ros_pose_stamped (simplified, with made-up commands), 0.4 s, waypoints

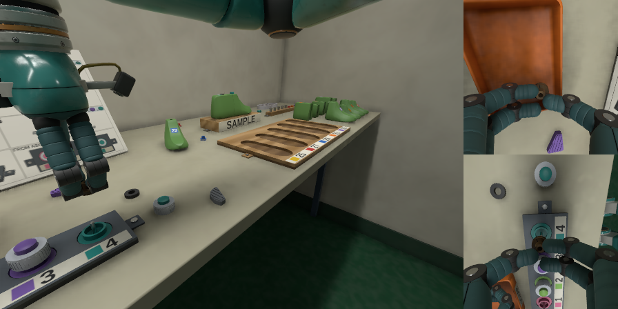R 435 -122 927, 0 -1 -100, -100 7 0, 2, tips 0 -11 129, 12 10 131, -12 6 130. L 569 -7 874, 24 -8 -97, 97 -7 25, 3, tips 0 11 130, 12 -11 131, -12 -7 129. Base. Head -52 22. Camera 165 -73 1054, 58 -73 -37, -78 -62 0
right_pose: {position: {x: 0.4353, y: -0.1223, z: 0.9265}, orientation: {x: 0.683, y: -0.730, z: 0.004, w: 0.004}}
right_gripper: {position: 0.0021}
right_thumb: {thumb_x: 0.0000, thumb_y: -0.0112, thumb_z: 0.1294}
right_index: {index_x: 0.0115, index_y: 0.0102, index_z: 0.1312}
right_middle: {middle_x: -0.0115, middle_y: 0.0057, middle_z: 0.1296}
left_pose: {position: {x: 0.5685, y: -0.0073, z: 0.8740}, orientation: {x: 0.727, y: 0.674, z: 0.062, w: 0.113}}
left_gripper: {position: 0.0025}
left_thumb: {thumb_x: 0.0000, thumb_y: 0.0109, thumb_z: 0.1295}
left_index: {index_x: 0.0115, index_y: -0.0108, index_z: 0.1309}
left_middle: {middle_x: -0.0115, middle_y: -0.0066, middle_z: 0.1294}
base: {forward: 0.0000, left: 0.0000, turn_left: 0.000}
head: {pan: -0.901, tilt: 0.383}

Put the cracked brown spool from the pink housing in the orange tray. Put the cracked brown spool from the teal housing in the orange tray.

right_pose: {position: {x: 0.4353, y: -0.1224, z: 0.9266}, orientation: {x: 0.683, y: -0.730, z: 0.004, w: 0.004}}
right_gripper: {position: 0.0000}
right_thumb: {thumb_x: 0.0000, thumb_y: -0.0092, thumb_z: 0.1283}
right_index: {index_x: 0.0115, index_y: 0.0066, index_z: 0.1294}
right_middle: {middle_x: -0.0115, middle_y: 0.0062, middle_z: 0.1293}
left_pose: {position: {x: 0.5686, y: -0.0073, z: 0.8698}, orientation: {x: 0.727, y: 0.674, z: 0.063, w: 0.114}}
left_gripper: {position: 0.0083}
left_thumb: {thumb_x: 0.0000, thumb_y: 0.0143, thumb_z: 0.1296}
left_index: {index_x: 0.0115, index_y: -0.0140, index_z: 0.1312}
left_middle: {middle_x: -0.0115, middle_y: -0.0102, middle_z: 0.1294}
